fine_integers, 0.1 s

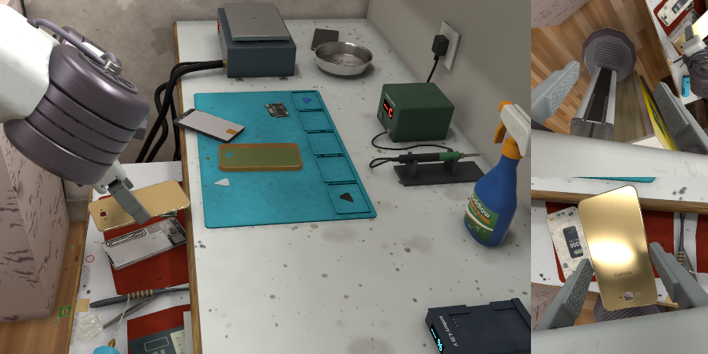R 387 -306 108, 39 -18 -90, -42 -91 0, 77. L 307 -32 447, 0 0 -100, 0 -100 0, 104. Camera -53 -856 676, 66 45 -60, 59 -81 5
38682,-30563,10751,29078,-6460,6508,7727,30734,-3201,44712,-31392,-10,54,10400

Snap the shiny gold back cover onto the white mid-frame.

38920,-28575,9927,29071,-6461,6505,7256,30740,-3173,44717,-31391,-16,76,10400
